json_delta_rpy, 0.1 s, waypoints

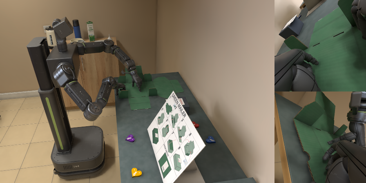R 426 -31 764, 12 11 -99, 74 65 17, 33, tips 15 8 91, 13 70 91, 5 37 63, -8 34 56, -18 33 50. L 553 2 771, 1 0 -100, -50 87 -1, 61, tips 13 11 103, 13 -89 104, 5 -37 63, -8 -33 56, -18 -33 50. Base. Camera 407 -1462 1662, 9 84 -53, 99 -12 -3

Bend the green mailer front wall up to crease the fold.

{"right": {"position": {"x": 7.6, "y": -0.2, "z": 20.4}, "rotation": {"roll": 0.3, "pitch": -0.2, "yaw": 0.1}, "grip": 0.39, "thumb": {"thumb_x": -3.2, "thumb_y": 0.9, "thumb_z": -0.3}, "index": {"index_x": 0.1, "index_y": 0.0, "index_z": 0.1}, "middle": {"middle_x": 0.1, "middle_y": -0.2, "middle_z": 0.2}, "ring": {"ring_x": 0.7, "ring_y": 0.0, "ring_z": -0.4}, "little": {"little_x": 0.4, "little_y": 0.0, "little_z": -0.8}}, "left": {"position": {"x": -2.2, "y": 0.6, "z": -13.9}, "rotation": {"roll": 0.2, "pitch": 0.5, "yaw": 0.2}, "grip": 0.56, "thumb": {"thumb_x": 10.0, "thumb_y": -14.8, "thumb_z": 2.7}, "index": {"index_x": 1.8, "index_y": 13.1, "index_z": 3.1}, "middle": {"middle_x": 0.0, "middle_y": 0.0, "middle_z": 0.7}, "ring": {"ring_x": 0.0, "ring_y": 0.1, "ring_z": -0.1}, "little": {"little_x": 0.2, "little_y": 0.0, "little_z": 0.1}}, "base": {"forward": 0.4, "left": -0.3, "turn_left": 0.0}}
